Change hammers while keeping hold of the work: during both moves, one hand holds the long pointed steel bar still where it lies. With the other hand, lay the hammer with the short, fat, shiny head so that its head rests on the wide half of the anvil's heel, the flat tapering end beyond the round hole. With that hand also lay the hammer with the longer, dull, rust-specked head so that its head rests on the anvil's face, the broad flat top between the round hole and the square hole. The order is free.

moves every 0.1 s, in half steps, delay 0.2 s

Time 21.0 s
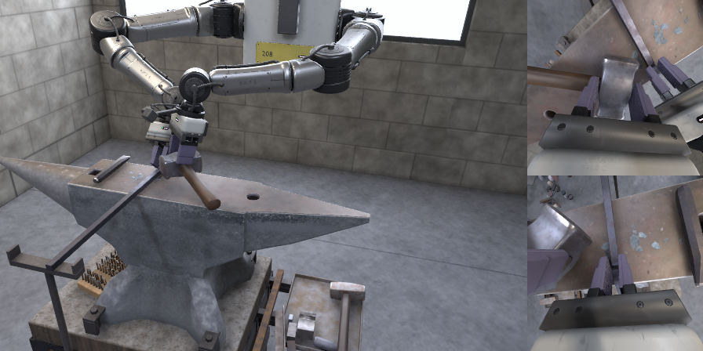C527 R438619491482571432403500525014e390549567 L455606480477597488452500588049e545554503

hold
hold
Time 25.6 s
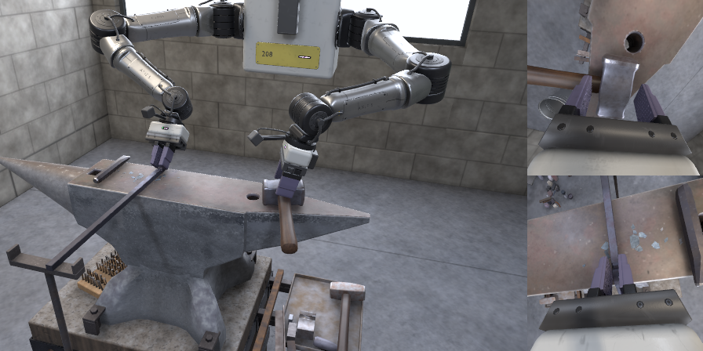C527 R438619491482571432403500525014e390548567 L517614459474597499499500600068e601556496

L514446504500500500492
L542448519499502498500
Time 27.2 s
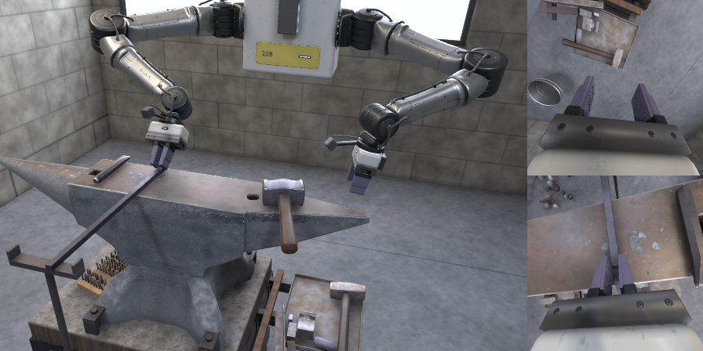C527 R438619491482571432403500525014e390548567 L568630489482598500511502599060e646557520

L514606504498506496500
L514604504498506496500
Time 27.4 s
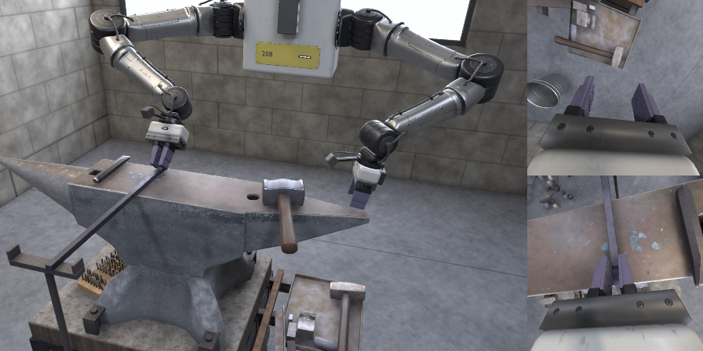C527 R438619491482571432403500525014e390548567 L569641489483598501512502599060e646561520

L514606504498504496500
L514606506498504496500
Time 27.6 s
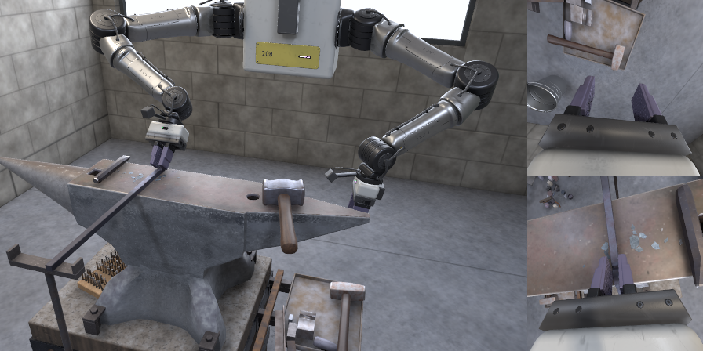C527 R438619491482571432403500525014e390548567 L571653490484599500515502599060e643566520

L514606504498504496500e466548495
L514604504498504496500e463548495
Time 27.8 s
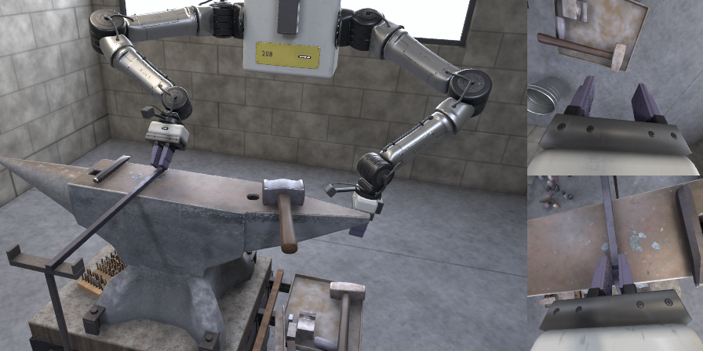C527 R438619491482571432403500525014e390548567 L572661490485599500516502599060e641571520

L513602502498504496500e461552498
L514602504501506497500e458556502
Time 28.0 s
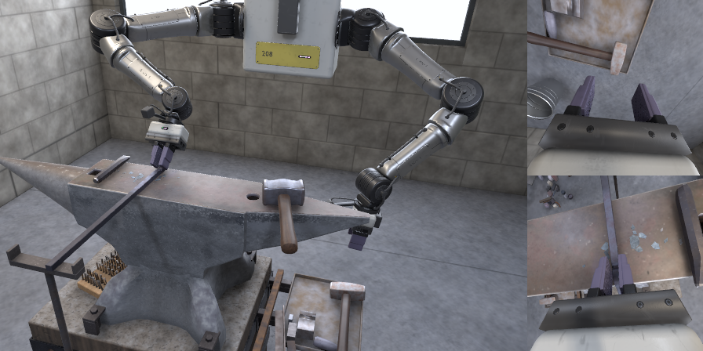C527 R438619491482571432403500525014e390548567 L574676491486599500518502598060e637576519

L514596504501504497500e457554505
L511576503498504496500e464544505
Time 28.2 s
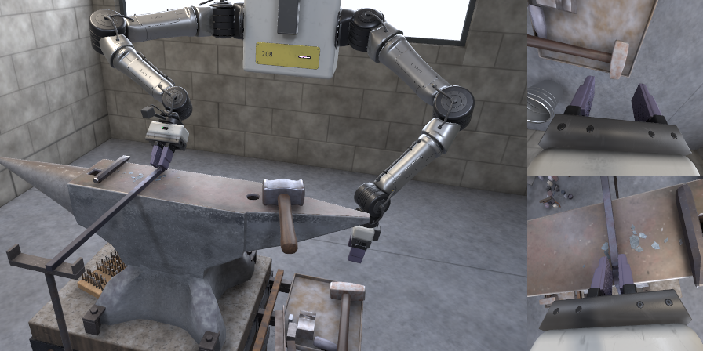C527 R438619491482571432403500525014e390548567 L575684491487599500519503598060e633582519

L506550503
L504526500
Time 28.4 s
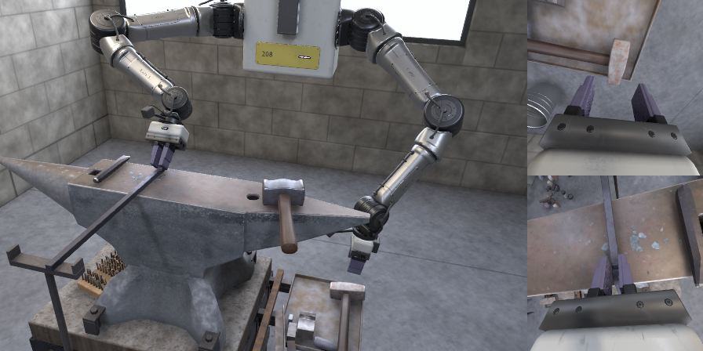C527 R438619491482571432403500525014e390548567 L576697492489599501521502598060e628588519

L502512499
hold
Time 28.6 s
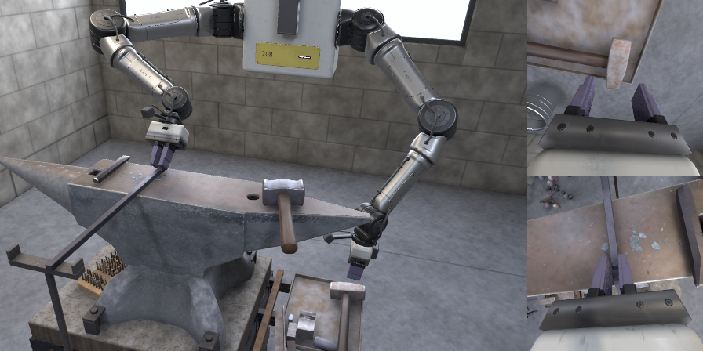C527 R438619491482571432403500525014e390548567 L577701492489599500522502598060e625591520

hold
hold
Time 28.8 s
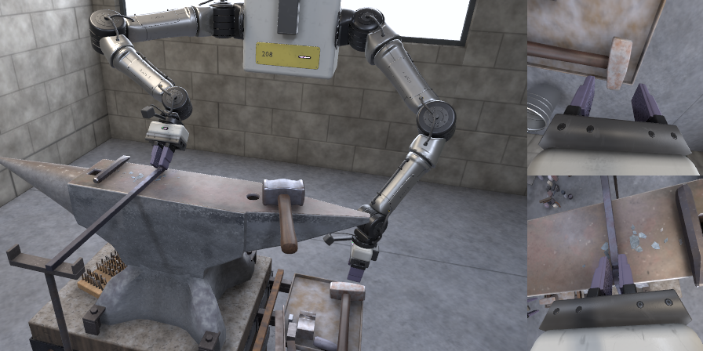C527 R438619491482571432403500525014e390548567 L577702492489599500522502598060e625592520

L488516504
L476534506
L466548509500502500500
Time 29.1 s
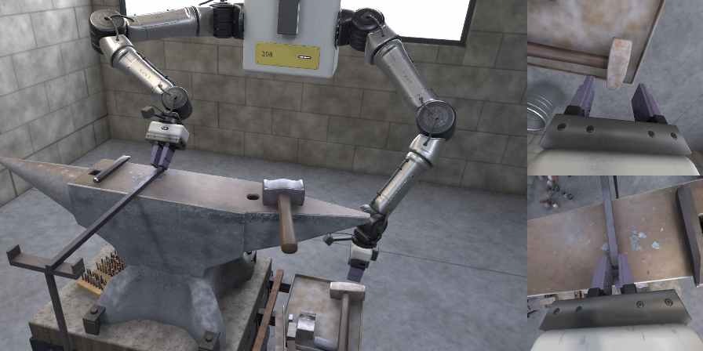C527 R438619491482571432403500525014e390548567 L577702492489599500522502598060e625592520

L470548507
L479544507
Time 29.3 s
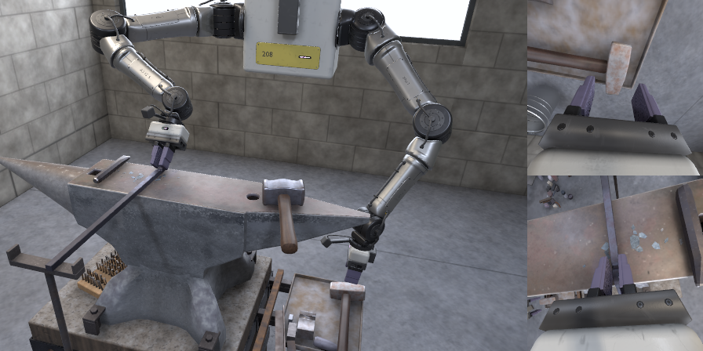C527 R438619491482571432403500526014e390548567 L575706493489599500522502598060e621595521

L488538504
L496534500
